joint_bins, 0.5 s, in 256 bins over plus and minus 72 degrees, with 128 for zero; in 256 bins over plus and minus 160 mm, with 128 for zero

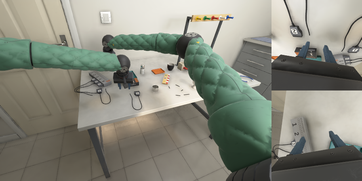R joints 100 31 -104 71 -89 61 22, 1054 -186 96, 39 13 -91, 32 -95 0, 82. L joints 105 7 -108 96 82 -64 69, 756 -234 55, 34 -15 -93, 40 92 0, 47. Torso joints 519. Camera 146 -39 494, 74 -33 -59, -41 -91 0

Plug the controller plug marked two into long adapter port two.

128 128 128 128 128 128 128 189 129 115 129 127 129 118 158 110 130
